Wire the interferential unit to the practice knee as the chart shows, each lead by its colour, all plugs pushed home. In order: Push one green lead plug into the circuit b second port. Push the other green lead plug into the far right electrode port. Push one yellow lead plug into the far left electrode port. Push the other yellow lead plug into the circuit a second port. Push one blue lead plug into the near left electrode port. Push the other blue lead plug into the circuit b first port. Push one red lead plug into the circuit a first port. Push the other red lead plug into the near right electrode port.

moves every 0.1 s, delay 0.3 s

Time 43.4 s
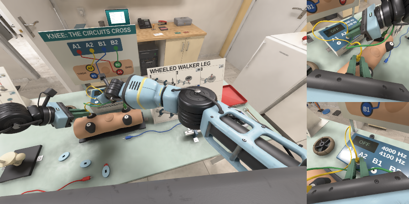C550 R429613351441569543558499581012e528558294 L421604320546569556577501436012e356537230 E495550

hold
hold
R500508500 L500508500
R500503499 L500503499
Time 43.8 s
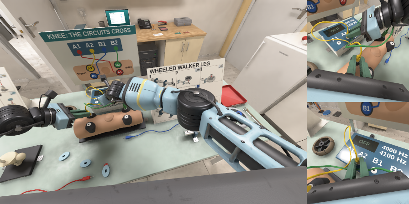C550 R429615351441568543558499581012e528560294 L420606320546568557577502436012e356538231 E495550

R500500499 L500501499
R500499499 L500499499
hold
hold
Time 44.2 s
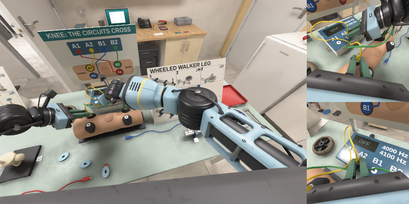C550 R429614350441569542558499582012e529559293 L421605319546569556577500436012e356538229 E495550

R501499499500500500511 L500499498500500500511
L500500498
R501500499
R501500499 L499500499499501500500
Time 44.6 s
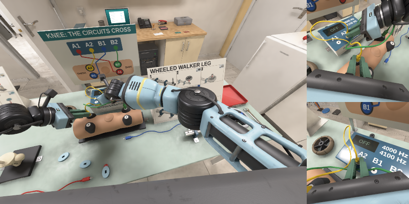C550 R429614350442570542558499581012e528559293 L421605319546570555577500436012e356537229 E495550

R508493495499499497500 L494494495499502502500
R516482489499497494500 L490487488499503505500
R523470484500494490500e524470516 L491483482498504509500
R526463481499492486500 L495485480496506512503
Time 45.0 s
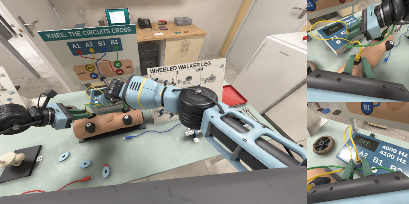C550 R430614349442570542558499582023e529559294 L420605318546570554576500435023e356537229 E495550

R527459481498491483500 L504493482495507513500
R527460480498491482500 L512502483495507513500
R529459481499491482500 L517507483496508514500
R531460482499491482500 L519509483496508514500
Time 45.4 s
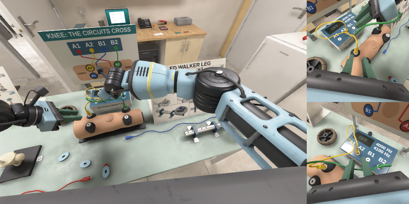C550 R440600343451579536549491586023e539547300 L417598311540578548571508430026e355537222 E495550

R536463485498491482500 L519510486496507514500
R541467488498491482500 L518510488496507514503
R548473493498491482500 L517509491496507514500
R553477496498491483503 L517508493495507513500
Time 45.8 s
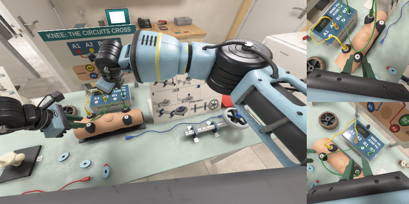C550 R452583335469590530534481592023e544532301 L425601304528588539559516421026e356534228 E495550

R557481499498491483500 L517508494495507514500
R559485501498492484500 L517508495496508514500
R559487503499492484500 L516508497496508514500
R560487503499492484500e531484495 L516508498496507514500
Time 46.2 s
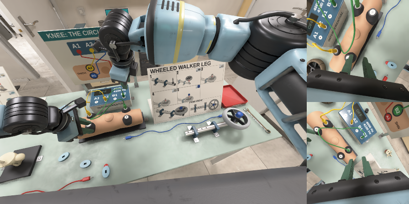C550 R473572333488596526516476596026e554520301 L432605300513594531547522414029e361531243 E495550

R560490502498492484500e531484493 L516508498496507513500
R560493502498492484500 L515508498495507513500
R561497502499492484500 L515508498495507514500e537493535
R560499502499493485500 L515506500496508514500e539492532
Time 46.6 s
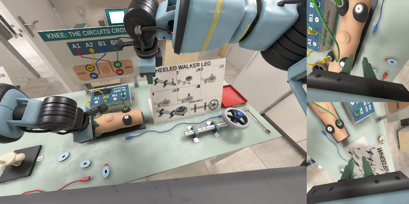C550 R499566334507597525498475597026e567514300 L440608299496597525532525408029e372528260 E495550

R560503502499493486500 L515506500496508514500
R559507502499493486500 L515506501496507513503
R558510501499494487500 L515507501496507513500
R558513501499494487500 L515506501496507514500
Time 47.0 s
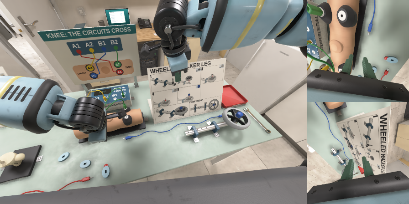C550 R525565335526593525482479596026e582510296 L446611298479596520516523404029e387524275 E495550

R557516501499494488500 L516506501496507514500
R555519500499494488500e532506485 L516506501496508514500
R554521500499495488500e529507485 L515506502496508514500
R553521500500495489500e528509484 L515505502496507513500
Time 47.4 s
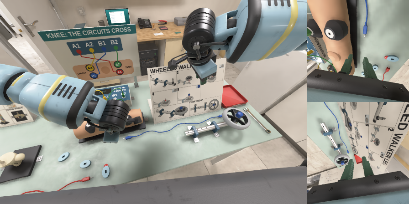C550 R550570335540587528468485594026e597512292 L453613299462591517501519402032e404525285 E495550

R553522500499494489500 L515507501496507513500
R553522500499494489500 L515507502496507514500
R552524499500495489500 L515509503496507514500
R548526498500495490500 L515512504496507513503
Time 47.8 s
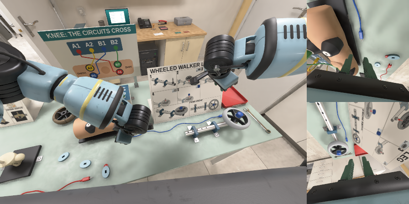C550 R574579335552580531458492591026e610516285 L460616299446583516487511401032e422527291 E495550

R533525497500497493500 L510515505497505509500
R516522495500498497500 L505516504499503505500
R504514496500499499500 L500512503
R500505499 L500505501500501500500
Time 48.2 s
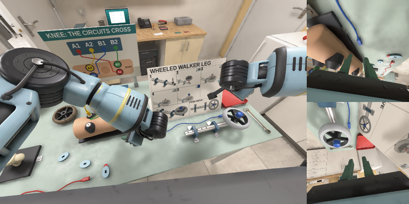C550 R595589335561571535451499587026e621522277 L466620301433572518475501403035e439533293 E495550

R500501500 L500501501
hold
hold
hold
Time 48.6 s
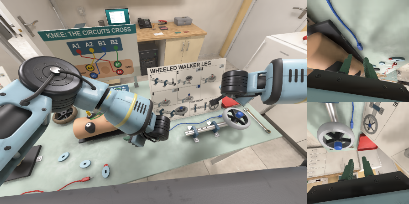C550 R597594334561570536450500586026e624525276 L467624302431570519473500404035e444537293 E495550

L501504500
L501509501
L501513502
L501515502500501499500
L501514501
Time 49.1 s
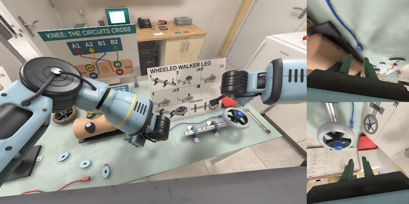C550 R597594334561570536450500587026e623525276 L467626302432570519473500404035e444538293 E495550

L500512500
L500509500
L500507500
L500504500
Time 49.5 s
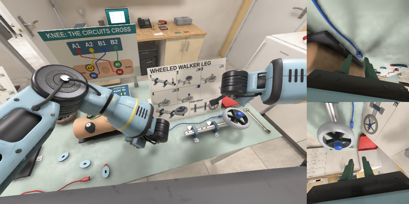C550 R597594334561570536450500587026e623525276 L467631302432571519472500404035e445542292 E495550

L500502500
hold
L500500500500500500465
hold
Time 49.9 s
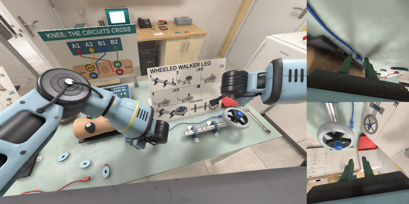C550 R597594334561570536450500587026e623525276 L467634302432571519473500404035e445544292 E495550

hold
hold
hold
hold
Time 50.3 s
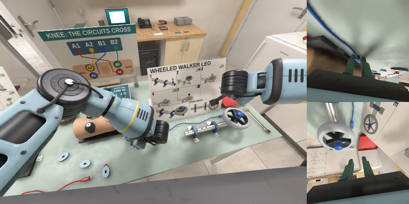C550 R597594334561570536450500587026e623525276 L467634302432571519473500404013e445544292 E495550

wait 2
R487502498 L493490498
R473504495e483496518 L485480496
R458505492 L472476493
R450506491 L461478490
R446510490 L454485488e463477498
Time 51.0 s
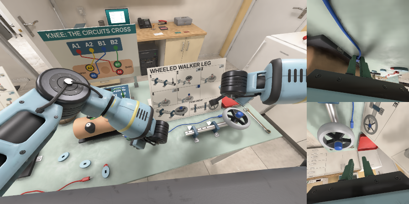C550 R595594333561570536450500587026e622525277 L466632302432571520472500404012e444543292 E495550

R446511489 L451494488
R447513488 L450498487
R448515488e451509524 L449498487e450499489
R448518487e446503521 L450499487e445504485
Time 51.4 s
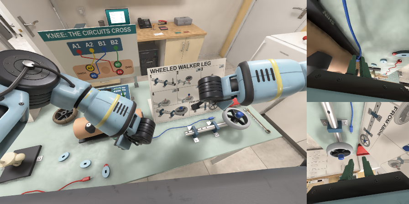C550 R575598330561570536450500586026e608526289 L451624298433571520472500404012e430533292 E495550

R450519487e446506517 L450500487e444506480
R451521486e448513513 L450499487e442507474
R452524485e446512509 L450498487e443507468
R454527485e447514505 L450498488e444508461
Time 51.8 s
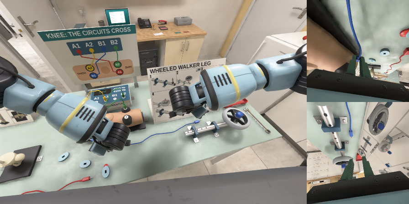C550 R552604324562570535450500587026e587529299 L429623293432571519472500404012e410531288 E495550

R458529486 L452499488e444512454
R472527491 L462500490e455514457
R486523496 L474499493e470510467
R497515499 L487498497
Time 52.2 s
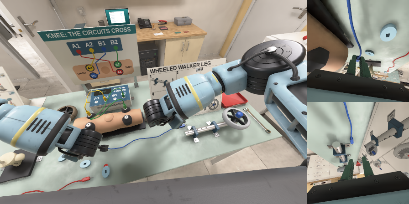C550 R532614318562570535450500587026e563535303 L407622287432571519473500404012e384534274 E495550

L495499499
R500501501
hold
hold
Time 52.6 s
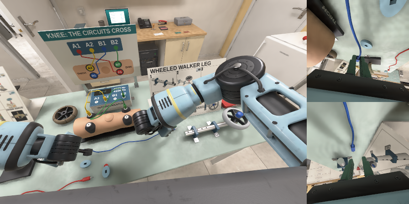C550 R524624315562570535450500587026e554543303 L395622284432571519472500404012e371538260 E495550

hold
R499504497500499500500
R498509495
R498513494500498500500
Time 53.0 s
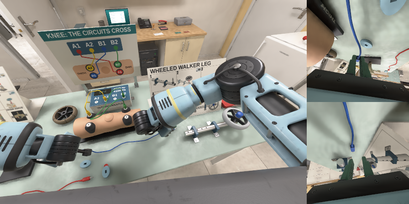C550 R524624315561571535450500587026e554543303 L394622284432571519472500404012e370538260 E495550

R498515496
R499515497500499500500
R500513499
R500510500
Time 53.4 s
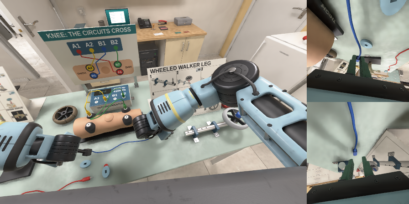C550 R523628313561571537448500586026e553545303 L394622284432571519473500404012e370538260 E495550

R500507500
R500504500
hold
hold
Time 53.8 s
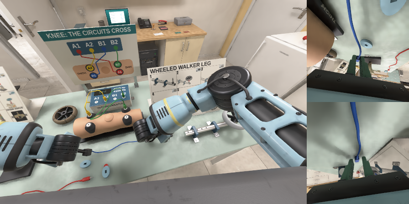C550 R523634312561571537448500585026e552549302 L394622284432571519473500404012e370538260 E495550

R500500500500500500474
hold
hold
hold
hold
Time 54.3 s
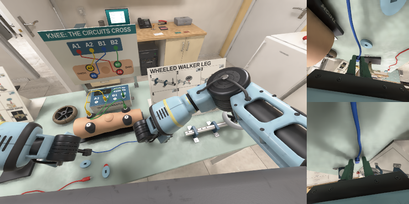C550 R523634312560571537448500585025e551550302 L394622284432571519473500404012e370538260 E495550

hold
R495489499500502504500 L501495501501498496500
R490477499500504509500 L503490503502496492500e487498482
R485469500500507513500 L506485503503494488500e483500474
R481465503500509516500 L507482503504492485500
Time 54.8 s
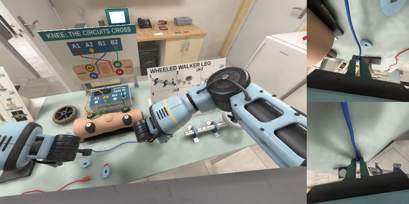C550 R523634312561571537448500585012e551550302 L394622284432571519473500404012e370538260 E495550

R479465507500509517500 L509481504504492483500
R480470510500509517500 L510484504504492483500
R480471513501509517500 L511485505504492484500
R480471513501509517500 L512486505504492484500
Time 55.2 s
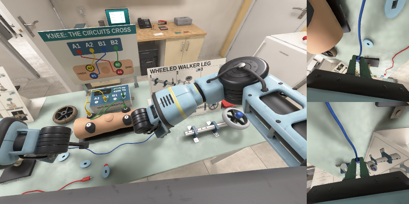C550 R517622313550581532457491590012e557542303 L397616285443580517482508402012e364537250 E495550

R479471513500509517500 L513486504504491483500
R478473513500509517500 L513487503504491483500
R476473514500509517500 L514487504504492483500
R475475513500508517500 L514488504504492484500
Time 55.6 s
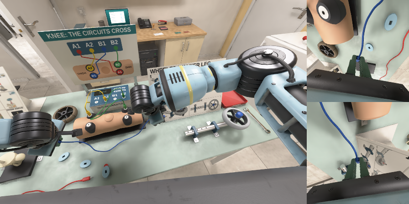C550 R508609318532591527473482595012e564536304 L401610287462591516497517401012e360535240 E495550

R474476514501509517500 L514488504504492484500
R473478514501509517500 L514488504504492483500
R470481514501509517500 L514488505505492483500
R468483514500509518500 L514487505505491483500
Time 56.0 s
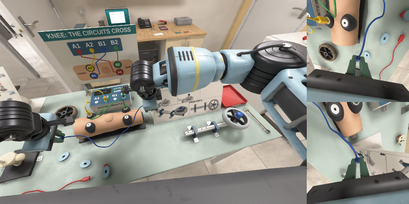C550 R497597324512597523492478597012e567533303 L407604289483597519515521403012e357535232 E495550

R466485515500508518500 L514487504504492483500
R465488515501508517500 L515487505504492483500
R465492515501509517500 L515488506504492483500
R465495515501509518500 L515488506504492483500
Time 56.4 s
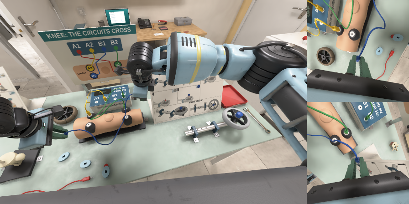C550 R485589330490597524511477597012e566533303 L413599291505597525533522408012e355536225 E495550

R467500515501509518500 L514487506504492483500
R470505514501509517500e492514500 L515488506504492484500
R472514514500509517500 L515492507504491483500
R475521514501509518500 L515496508504492483500
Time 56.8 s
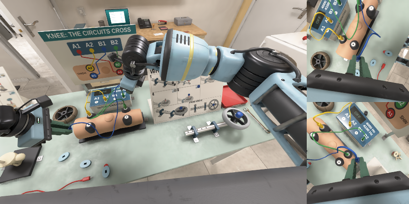C550 R471585336472592526527481594012e561537304 L419594293523592531547518414012e354537219 E495550

R477528514501509518500 L513502509504492483500
R480531512501508516500 L511510509504492484500
R486531508501506511500 L508516506503494488500
R493526504501503506500 L504519503502497493500
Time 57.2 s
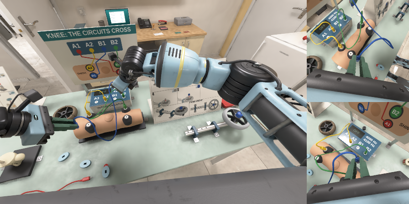C550 R457589343451581533545492589012e558546303 L426589296541581542563508422012e354538215 E495550

R498516502 L502513502
R499508500 L500506501
R500502500500500500500 L500502500
hold
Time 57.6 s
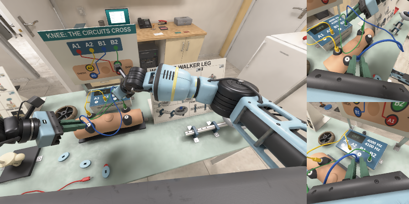C550 R451601346441571538554499584012e557557301 L430595299551571549570500428012e354540214 E495550

hold
hold
hold
hold
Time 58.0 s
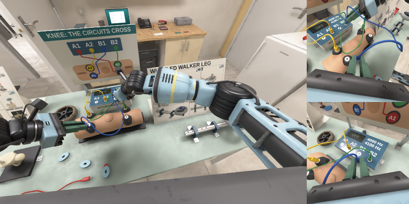C550 R451603346441571538554500584012e556559301 L430597299551570550570500429012e354540215 E495550

hold
R495501504 L497500504
R489504508 L493500508501499500500
R483506512500500501500 L490501512
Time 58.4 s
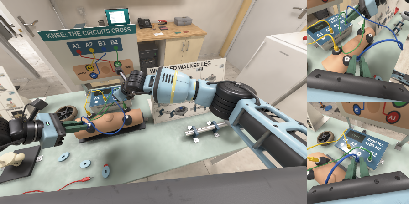C550 R451603346441571538554500584012e556559301 L430597299551570550570500429012e354540215 E495550

R481508514 L488501515501499499500
R485508512501500501500 L491503513
R490509508 L494505508e499497505
R496509504 L497507503
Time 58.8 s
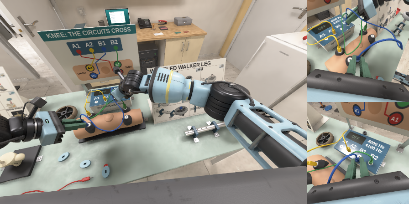C550 R447605350441571538554500584012e551559300 L427597302550570550571500429012e354540215 E495550

R498510501 L499508502
R500511500 L500512500
R500512500 L500512500
R500513500 L500513500
